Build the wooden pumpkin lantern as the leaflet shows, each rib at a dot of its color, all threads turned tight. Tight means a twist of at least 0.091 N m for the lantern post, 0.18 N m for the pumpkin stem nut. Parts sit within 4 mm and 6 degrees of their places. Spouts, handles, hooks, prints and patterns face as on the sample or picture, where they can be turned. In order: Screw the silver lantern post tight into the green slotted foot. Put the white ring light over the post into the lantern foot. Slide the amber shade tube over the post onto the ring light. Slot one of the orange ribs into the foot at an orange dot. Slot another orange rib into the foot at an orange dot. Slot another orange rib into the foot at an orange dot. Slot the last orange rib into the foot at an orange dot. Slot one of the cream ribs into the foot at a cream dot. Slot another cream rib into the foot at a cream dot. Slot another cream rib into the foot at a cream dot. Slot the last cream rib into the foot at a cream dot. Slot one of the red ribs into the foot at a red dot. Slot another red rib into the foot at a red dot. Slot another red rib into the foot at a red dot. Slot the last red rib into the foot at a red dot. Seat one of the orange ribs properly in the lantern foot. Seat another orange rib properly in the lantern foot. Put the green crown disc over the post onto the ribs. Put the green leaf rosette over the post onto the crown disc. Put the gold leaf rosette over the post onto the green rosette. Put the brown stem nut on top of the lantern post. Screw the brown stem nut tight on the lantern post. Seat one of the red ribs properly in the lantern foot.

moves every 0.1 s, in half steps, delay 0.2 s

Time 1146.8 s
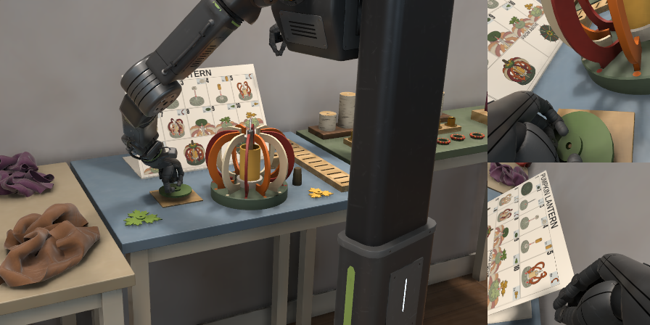C520 R529591735500600500403500525000t513537604i520544605m505542606r492535551l482534546e613529692 L457664637516598494464500407013t515478590i514442592m505463558r492466552l482467547e454577562

Li501505498r500499498l500499499
Lt500496499m500500498l500499498
hold
Lm500499498r500500499
hold
L501498498
L501496498
L501490496
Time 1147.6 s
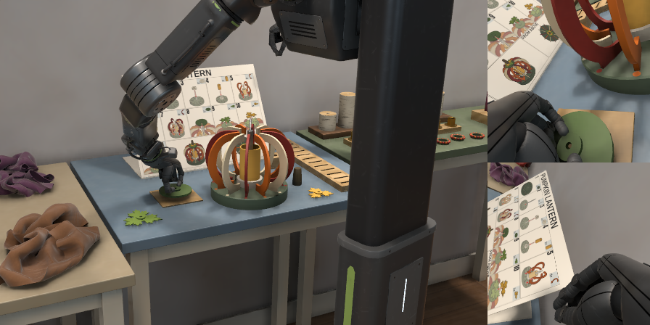C520 R529591735500600500403500525000t513537604i520544605m505542606r492535551l482534546e613529692 L457664637516598494465500407013t515478590i514442592m505462554r492465549l481465544e454577562

L501482496t500497500
L499474496t499498499i500503499m500501501
L501466498m500501502r500500501l501501501
L501460498
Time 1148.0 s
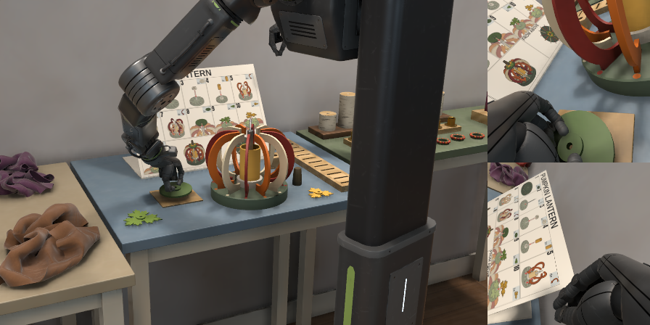C520 R529591735500600500403500525000t513537604i520544605m505542606r492535551l482534546e613529692 L457663637516598494464500407013t514478591i514442591m505462554r492465549l481465544e454576561

L501466498t500498499m500500502r500500502
hold
hold
hold
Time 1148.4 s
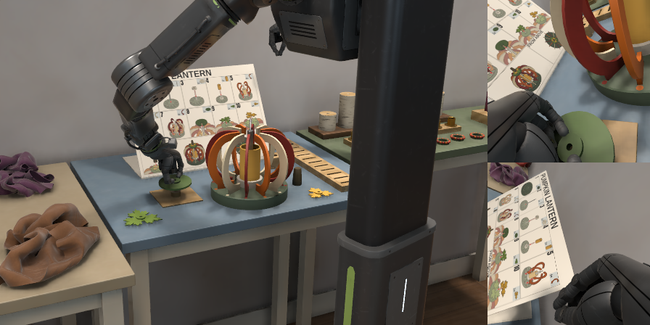C520 R529591735500600500403500525000t513537604i520544605m505542606r492535551l482534546e613529692 L457658637516598494465500406013t514478590i514442591m505463556r492465550l482466545e451574559

hold
L501494498
L501472498
L501446498
L501410498498500501500
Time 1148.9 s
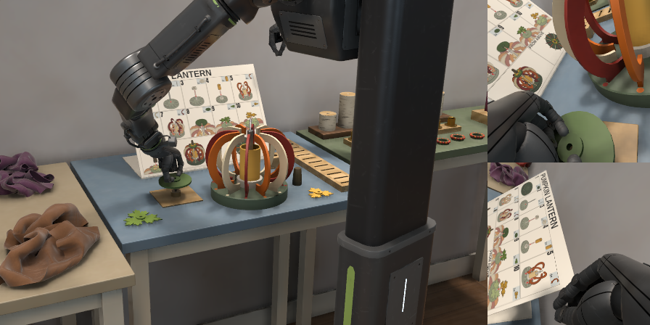C520 R529591735500600500403500525000t513537604i520544605m505542606r492535551l482534546e613529692 L457657637516598494464500407013t514478590i514442591m505463557r492465551l482466545e450573558

L504384499
L516368503496500501500e451432475
L531364507t501497499l500500501e456434485
L558376517496498499500t501496499i501504499r500500499
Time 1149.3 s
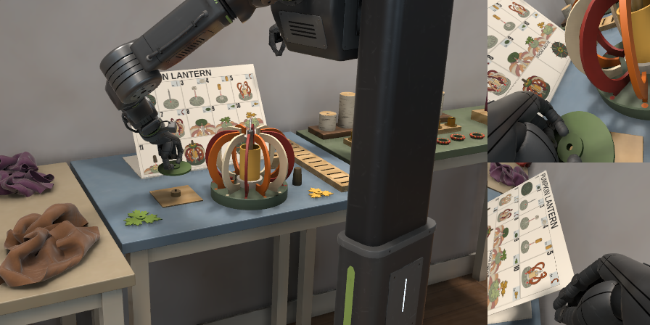C520 R529591735500600500403500525000t513537604i520544605m505542606r492535551l482534546e613529692 L457646637516599493465499407013t514478590i514442591m505463557r492465551l482466545e445567554

L584390526496498499500m500500499l500499500
L607412533494498500500r500500498l500499499
L620426539t500495499m500500498
L625434543l500500499
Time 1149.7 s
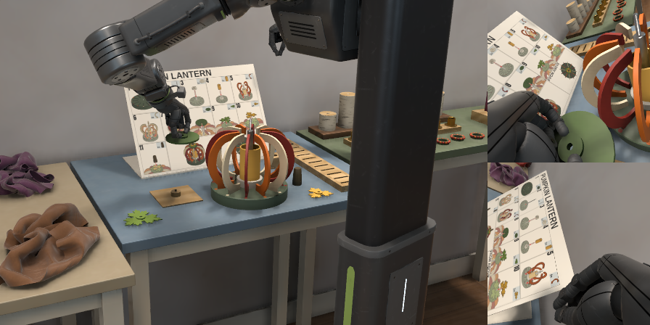C520 R529591735500600500403500525000t513537604i520544605m505542606r492535551l482534546e613529692 L464626640515598491465497406013t515478590i514443592m505463557r492465550l482466546e439558553

L627440543496500499500i500505498
L628446541
L622454539496500499500
L607472533
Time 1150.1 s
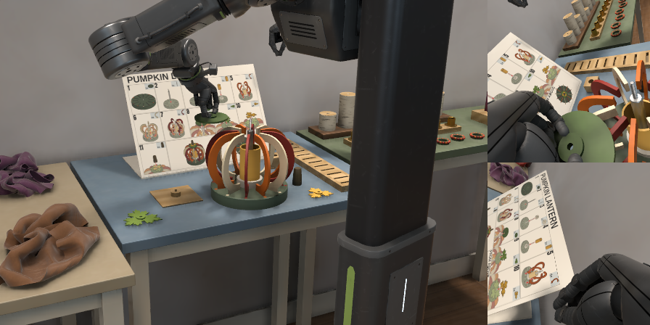C520 R529591735500600500403500525000t513537604i520544605m505542606r492535551l482534546e613529692 L483615646515598489466494406013t515478591i514442592m505463555r492465549l482466545e440559561

L582488526
L554498516t500497498i501503499
Lm500500501r500500501
Ll501500501
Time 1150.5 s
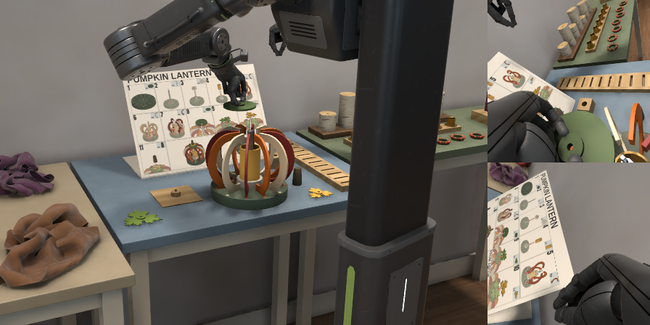C520 R529591735500600500403500525000t513537604i520544605m505542606r492535551l482534546e613529692 L500610652515598487466493406013t515478591i514443592m505463555r492465549l482466544e445562573

Lt500497499i500503499m500500502
Lr500500501
hold
L501500496499498502500
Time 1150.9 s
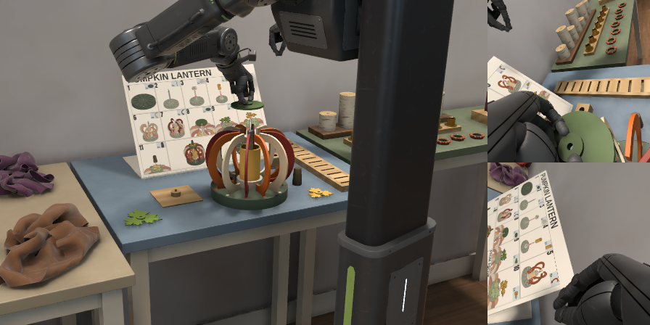C520 R529591735500600500403500525000t513537604i520544605m505542606r492535551l482534546e613529692 L504610654515598487466493406013t514478590i515442592m505463556r492465550l482466545e447563575

hold
hold
L499498496500500500500
L500498494
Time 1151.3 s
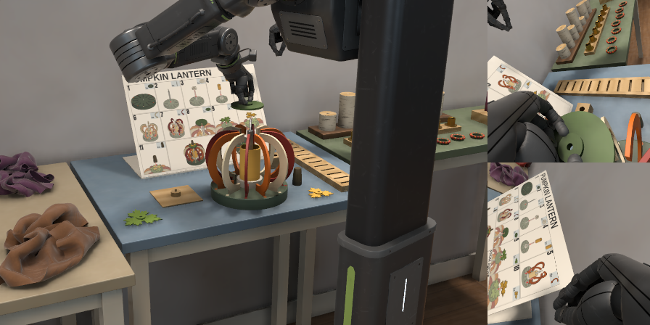C520 R529591735500600500403500525000t513537604i520544605m505542606r492535551l482534546e613529692 L504611654515598487466492406013t514478590i514443592m505463557r492465550l482466545e447564575

L502502480
L506508464
L509514448
L508516442
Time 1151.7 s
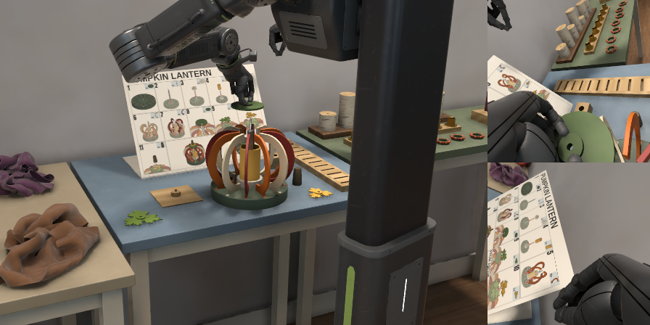C520 R529591735500600500403500525000t513537604i520544605m505542606r492535551l482534546e613529692 L504611652515598487466492406013t514478590i514443592m505463557r492465550l482466545e447564575

L509518448
L507520462
L504514478
L501508488
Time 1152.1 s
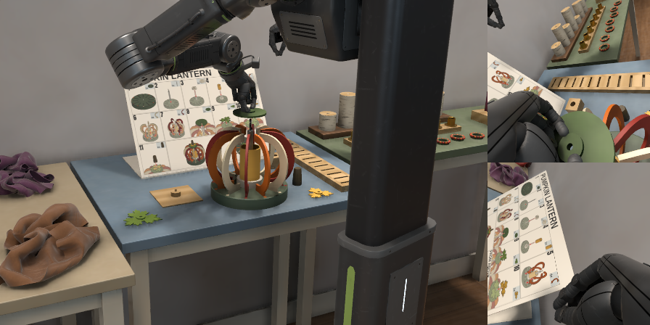C520 R529591735500600500403500525000t513537604i520544605m505542606r492535551l482534546e613529692 L505613645515598487466493406013t514478590i514443592m505463557r492465550l482466545e446565569

hold
hold
hold
hold
hold
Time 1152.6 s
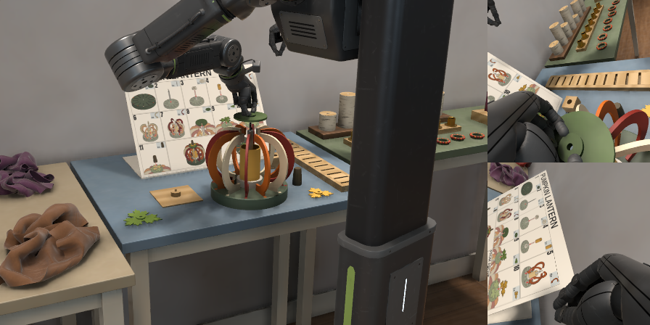C520 R529591735500600500403500525000t513537604i520544605m505542606r492535551l482534546e613529692 L506615643515598487466492406013t514478590i514443592m505463557r492465550l482466545e446566567

L499500498
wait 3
L499502496
L499506496
L501510496
L501512496e499498502
L501514498
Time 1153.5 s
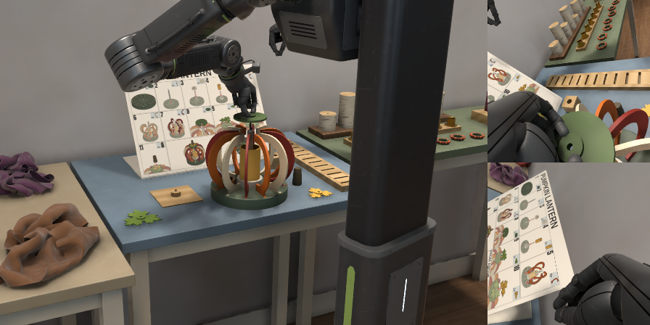C520 R529591735500600500403500525000t513537604i520544605m505542606r492535551l482534546e613529692 L505616643515598487466492406013t514478590i514443592m505463557r492465550l482466545e446566567

L501514498
L501512498
L501512496
L499512496
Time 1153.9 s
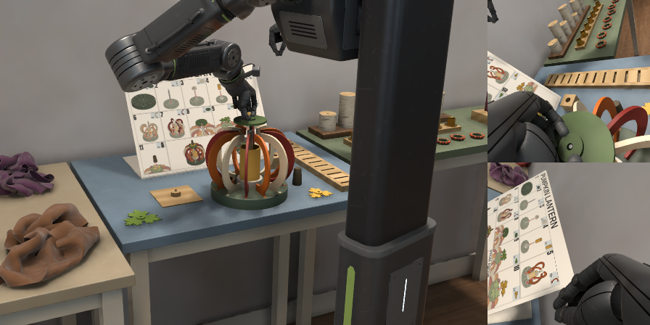C520 R529591735500600500403500525000t513537604i520544605m505542606r492535551l482534546e613529692 L505618643515598487466492406013t514478590i514443592m505463557r492465550l482466545e446566567

L499514496
L501514498
L501514498
L501514498
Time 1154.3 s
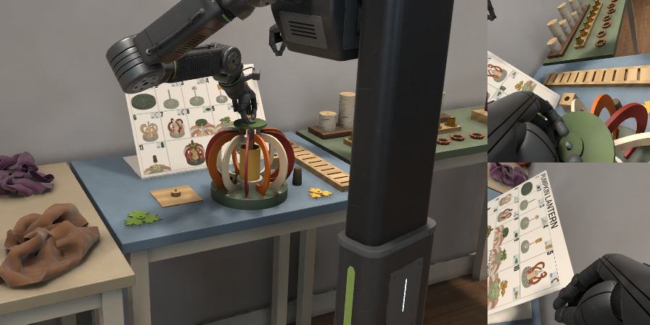C520 R529591735500600500403500525000t513537604i520544605m505542606r492535551l482534546e613529692 L505620643515598487466492406013t514478590i514443592m505463557r492465550l482466545e446567567

L501514496
L499514496
L499514498
L499510498
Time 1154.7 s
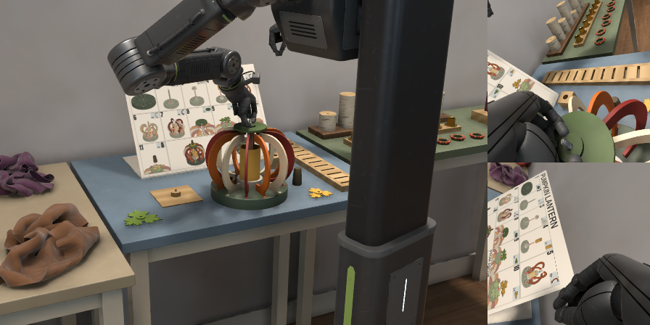C520 R529591735500600500403500525000t513537604i520544605m505542606r492535551l482534546e613529692 L506622643515598487466492406013t514478590i514443592m505463557r492465550l482466545e447568566

L501506498
L501498498
hold
hold
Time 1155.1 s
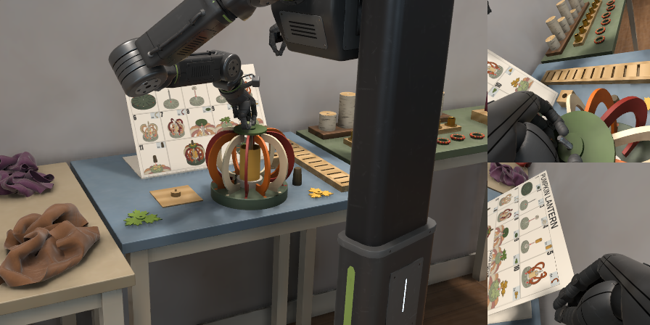C520 R529591735500600500403500525000t513537604i520544605m505542606r492535551l482534546e613529692 L506624643515598487466492406013t514478590i514443591m505463557r492465550l482466545e448568566

hold
hold
hold
L499500496t499498499i500502499
Lt500499500i500501500
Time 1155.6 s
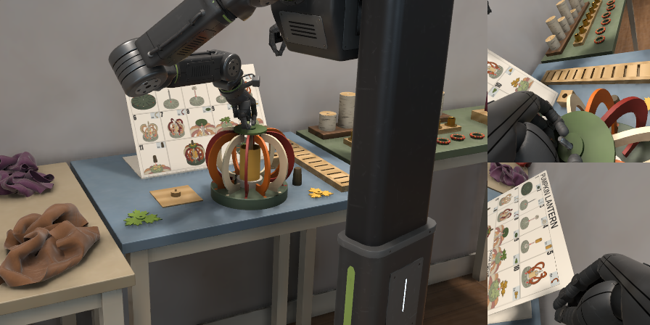C520 R529591735500600500403500525000t513537604i520544605m505542606r492535551l482534546e613529692 L506624643515598487466492406013t514478590i514443592m505463557r492465550l482466545e448568566

Lt500501500i500499500
Lt500502500
Lt500503500i500497500
Lt500503500i500497500
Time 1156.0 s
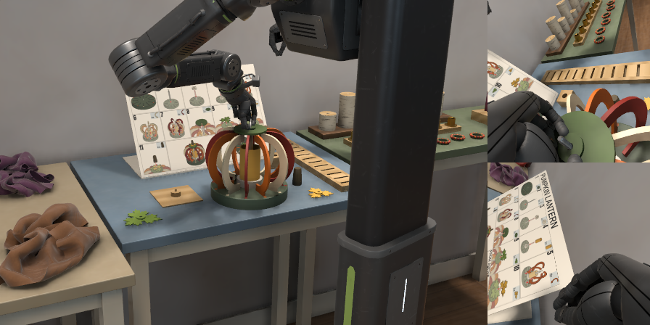C520 R529591735500600500403500525000t513537604i520544605m505542606r492535551l482534546e613529692 L506624643515598487466492406013t514479590i514442591m505463557r492465550l482466545e448568566

Lt499506500i499493500m500500501r500500501l500500501
Li499493500m500500503r500500502l500501502
Li498493500m500500504r500500502l500501503
Li499495500m500500504l500501502
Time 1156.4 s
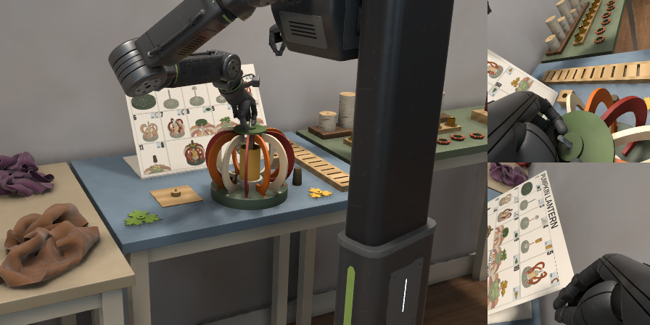C520 R529591735500600500403500525000t513537604i520544605m505542606r492535551l482534546e613529692 L505624643515598487466492406018t514482590i514439591m505463557r492465551l482466546e447568566

Lr500500502l500501502
Ll500500501
Li500499501m500500501l500500502
Li500500501r500500501
Lr500501501
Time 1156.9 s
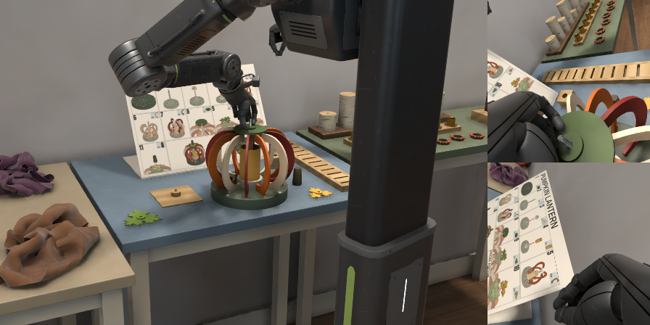C520 R529591735500600500403500525000t513537604i520544605m505542606r492535551l482534546e613529692 L505624643515598487466492406025t513486590i513433591m505463562r492465554l482467549e447568566

Li500501501
hold
L501496496i500501501r500500501
L501476496
L498454493500502500500t500499500i500503500
L481450486502506501500i500502499
L460460474502514499500t500497500i500504499m500500498r500500498l500500498
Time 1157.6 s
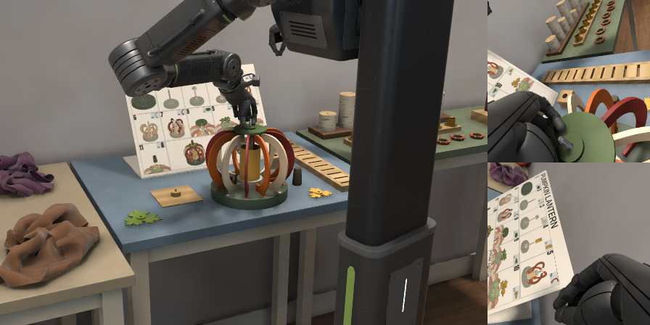C520 R529591735500600500403500525000t513537604i520544605m505542606r492535551l482534546e613529692 L506623643515598487466492406025t513486590i513434592m505463562r492466555l482467550e447568566

L429486457502522499500m500501500r500501500l501500500
L403506441502530499500t500499500i500503500m500500499
L385522431502536499500i500501500m500500501r500500501l500500501
L376530426502538499500i500501500
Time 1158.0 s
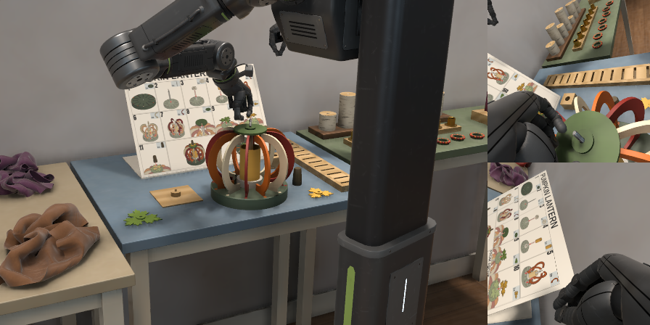C520 R529591735500600500403500525000t513537604i520544605m505542606r492535551l482534546e613529692 L502617641514598487462493408021t513484590i514437591m505463561r492466555l482467549e443563563

L376540426502540499500t501497499i501504499m500500499r500499498l500500498
L377548427504542499500t501499500i500499500m500500501r499500500l501500500
L383562431505542497500
L388572432505542497500m500500501r500500501l500500501
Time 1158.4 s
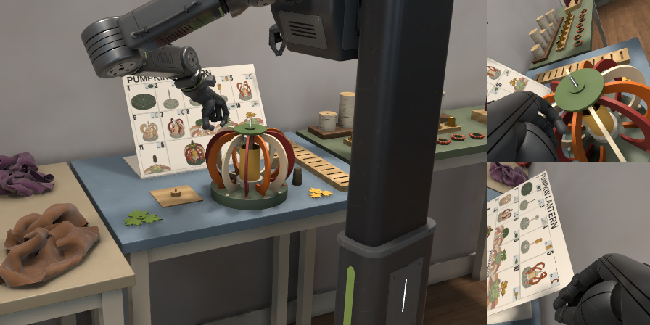C520 R529591735500600500403500525000t513537604i520544605m505542606r492535551l482534546e613529692 L482621629512598485444494418019t513483590i514440591m505463562r492466555l482467550e438555551

L394584436503542497500
L397592437502542499500
L401596440502542499500
L403598441504540499500
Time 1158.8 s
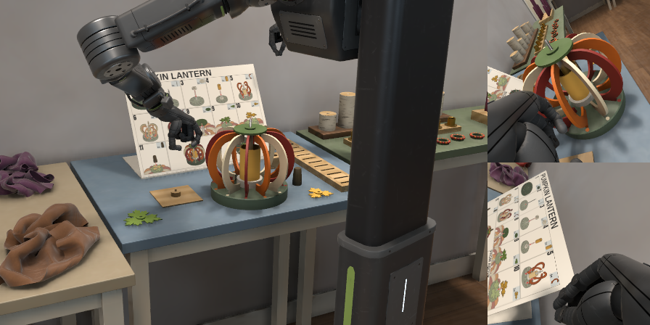C520 R529591735500600500403500525000t513537604i520544605m505542606r492535551l482534546e613529692 L464632619510598485427497432019t514483590i514438591m505463563r492466555l482467550e438555545

L405596441504540499500
L412592445502538499500
L433584458502530501500
L458570471502520501500
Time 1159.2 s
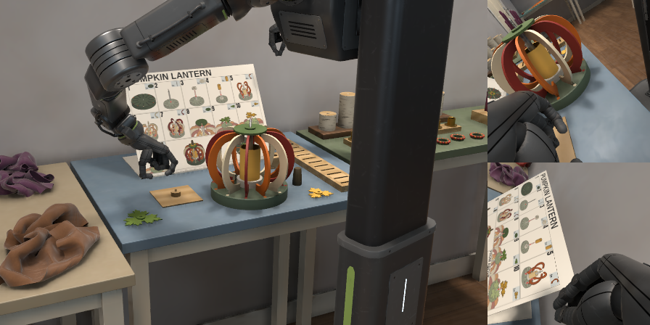C520 R529591735500600500403500525000t513537604i520544605m505542606r492535551l482534546e613529692 L448647609508598484414499449019t514483590i514438591m505463563r492466555l482467550e441562549

L482546484
L494524492
hold
hold
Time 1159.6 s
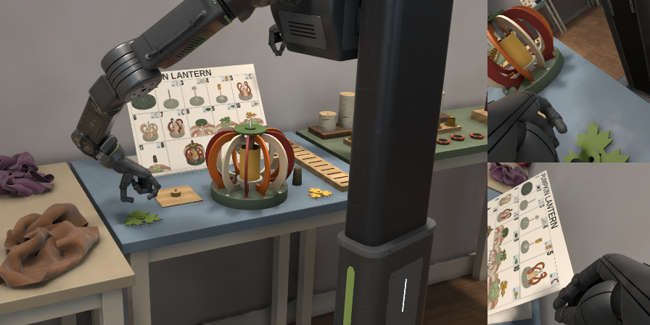C520 R529591735500600500403500525000t513537604i520544605m505542606r492535551l482534546e613529692 L439659604508599485408501461019t514483590i514438591m505463563r492466555l482467550e446569559

hold
hold
hold
hold
hold
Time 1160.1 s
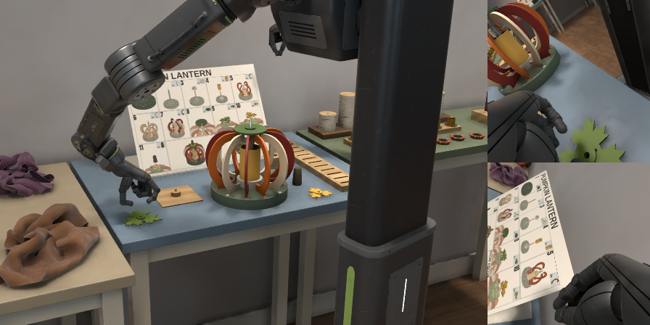C520 R529591735500600500403500525000t513537604i520544605m505542606r492535551l482534546e613529692 L439660604507599485408500462019t514483590i514438591m505463563r492466555l482467550e447569560

L502498499
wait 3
L502502494498498499500
L501506490
L501524490
L500538492500498500500
L499544496
